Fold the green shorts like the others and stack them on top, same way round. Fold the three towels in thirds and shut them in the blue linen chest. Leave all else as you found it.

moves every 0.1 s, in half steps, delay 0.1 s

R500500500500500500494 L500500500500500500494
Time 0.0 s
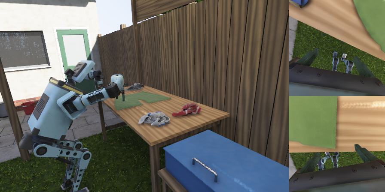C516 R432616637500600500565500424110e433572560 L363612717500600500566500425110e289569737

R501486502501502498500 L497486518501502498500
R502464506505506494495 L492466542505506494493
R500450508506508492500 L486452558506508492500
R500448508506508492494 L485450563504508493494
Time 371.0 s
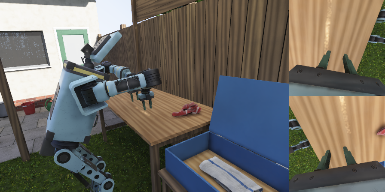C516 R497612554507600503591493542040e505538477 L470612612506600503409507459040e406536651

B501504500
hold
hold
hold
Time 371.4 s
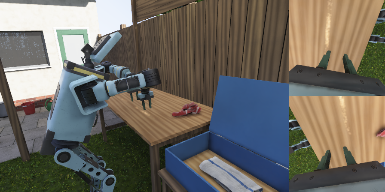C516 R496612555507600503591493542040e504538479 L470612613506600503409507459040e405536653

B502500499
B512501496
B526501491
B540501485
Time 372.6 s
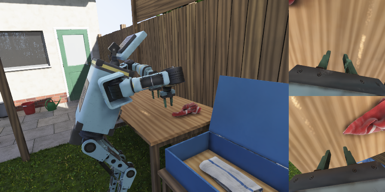C516 R540612562506600502595493531040e537538485 L520613623506600502405506470040e458536669

hold
hold
hold
hold
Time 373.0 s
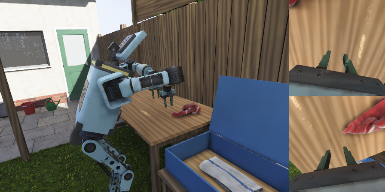C516 R539612561507600503595493531040e538538484 L519612622506600503405507470040e460536669

hold
hold
R505490494500494500500 L528476502502494493500
R514484490501490498500 L559454503504486486500
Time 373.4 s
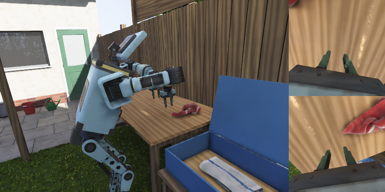C516 R539612561507600503595493531040e538538485 L520612622506600503405507470040e460536669

R517482489501488498500 L574450503508484485500
R514484492501488498500 L574458503508484485503
R514486498501488498500 L576468504506482484500e528484469
R511488501501488498503 L577480506506484484500e531490466
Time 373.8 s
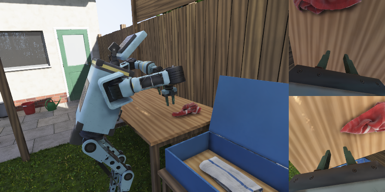C516 R543608559508600504591491540040e538537481 L537601623518598509411520458043e465532664

R511490503501492498500 L581490507507490483500e533500465
R512494505501498498500 L584498508509498483500e533506465
R513494509501500498500 L586498510509500481500
R512498511501500498500 L588500509509500481500
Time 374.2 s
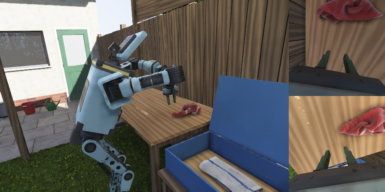C516 R545606560510599506589488544043e538536480 L555599625529594516417533455043e472532656

R510498514501500498500 L590502508509500483500
R510498514501500498500 L586502510509500483500
L552502507
L518500503
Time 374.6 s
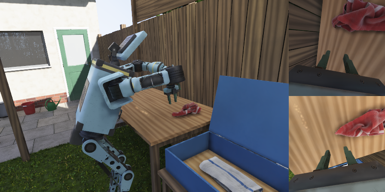C516 R547606563512599507589487544043e538536483 L572599627540589522422545457043e480537646

hold
hold
hold
hold
R498500501504510501500 L502504499503510495500e492494509
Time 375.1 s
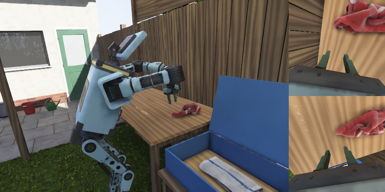C516 R547606563512599507589486544043e538536483 L574599627541588522422547457043e481537645

R496502501509522502500 L503508497503518489500
R496504501509526503500 L503510497503522489500
R494506502510526505500 L503514497503522489497
R496506501512526505500 L506512498503520489500
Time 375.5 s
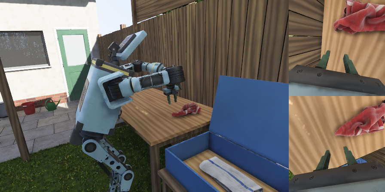C516 R547606563512599510593486534043e538537481 L574600627547586520421551465043e479537648

R496508501511526503500 L507512496503520489500
R497508503509526503500 L507512494503522489500
R497506503510524505500e500502492 L505512494503522489500
R497508505512524505500 L505512496503522489500e490506516
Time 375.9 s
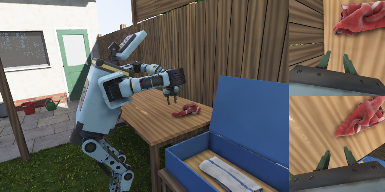C516 R546608563511598515598487513043e538539478 L576603626557581513422559480040e477540652

R497510505511526503503 L506512492503522489497
R497510505509526503500 L508510493503520489500
R497512505510526505500 L507516494503520489497
R497512505509526503500 L506514492503522489500
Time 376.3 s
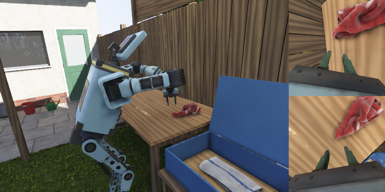C516 R545610564512597521599490491046e538540477 L577606624566575504425566496037e475542656

R497512505509524503500 L506514492503522489500
R499510504511524503500 L507512494503520489500
R499512504512526505500 L506514492503520489500
R498514507510526505500 L508514491503522489497
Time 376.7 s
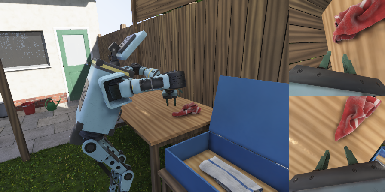C516 R545612565514595527596494471046e538543475 L578609623572569494431572509036e473546658

R500512506509526503500e501506502 L508516493503522489500
R500512508510526499500 L508516491502522487500
R500514508509526495500 L507516489502524487500
R502518506507526494500 L509518489502526487500e508500491
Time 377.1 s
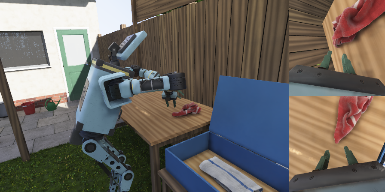C516 R545615567517593531588500452046e539545475 L580613620576563483441577522033e473550659

R502518508507526494500 L512518486502526487500e516484478
R503518510507526494500 L515518487504524486500
R503520510507528494500 L516518489504524486497e534472452
R503524511507528494500 L516520489504524486500e534486452
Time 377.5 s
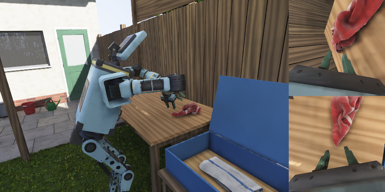C516 R545619569528591531576499435046e539548477 L583617618577556469455582535033e476548655

R505522511508526493500 L517514487504526486500e525512465
R505524511507526494500 L516520485502526487500e519534473
R503520511507526494500 L515518487502524487500e515542479
R502514508505516494500 L508514491502514493500e509528487
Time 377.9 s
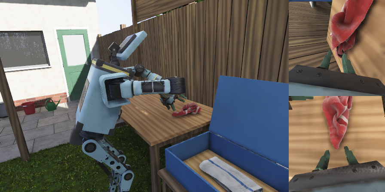C516 R546624571538588529561500421046e540553482 L586621615575549456471585544033e482549646

R501504502501504498500
hold
hold
hold
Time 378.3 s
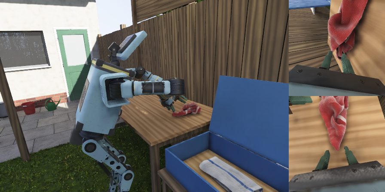C516 R546626572542586528555500417046e540555485 L587622614573547451477585547030e483552645

hold
R508516506500500500503 L518506490
R518532511 L532510482e517532466
R520538511 L535510479499500498500e515538466
R516532510501500502500 L531506486e513534467
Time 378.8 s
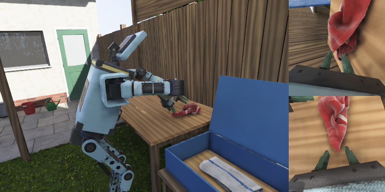C516 R548629573542586528555500417049e540557486 L590624611573547451476585547030e485556641

R511524509 L525502486e511528467
R511520507500500500500 L523498487e510522470
R510520505 L519502488e508522470
R510518505 L517502489e507520473
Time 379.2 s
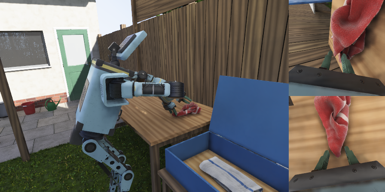C516 R551635575541587528555500417049e539560488 L596624609574546451477585547030e488562633

R507512504 L514498492e504518478
R503512503 L508502493
L505498496
R500504500
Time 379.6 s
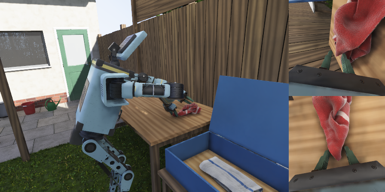C516 R552638576541587528555500417049e539562489 L599624606574547451477585547030e489566628

hold
hold
R500498500500500500493 L500498500500500500496
hold
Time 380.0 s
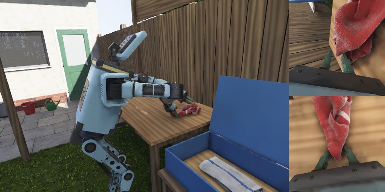C516 R553639576541587528555500417049e539563489 L600624606574547451477585547030e489566628

R500500500500500500495
hold
R500500500500500500493 L500502500500500500495
hold
